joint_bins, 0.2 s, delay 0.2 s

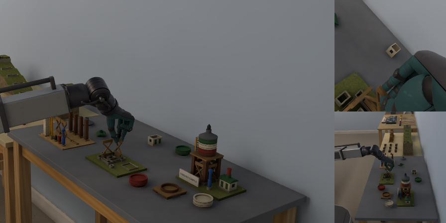R joints 23 101 164 23 -67 -35, 749 -216 83, 7 2 -100, 99 15 7, 2, tips 15 39 122, 23 59 122, 6 53 124, -8 28 64, -17 31 56. Torso joints 512. Base. Camera -337 -1490 678, 69 67 -28, 70 -71 5

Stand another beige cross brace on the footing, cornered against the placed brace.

128 127 127 128 129 128 0 128 128 128 128 128 128 128 128 128 128 128 128 128 128 128 128 128 128 128
